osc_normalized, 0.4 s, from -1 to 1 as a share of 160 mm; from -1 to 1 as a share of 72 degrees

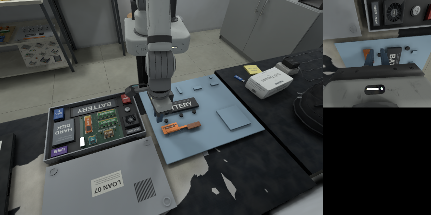R 593 -31 70, 0 0 -100, -98 -19 0, 19. Base. Camera 942 -93 536, -64 13 -76, 17 99 3

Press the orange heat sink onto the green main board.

[0.161, 0.448, -0.066, 0.000, 0.000, 0.000, 0.66, 0.000, 0.000, 0.000]
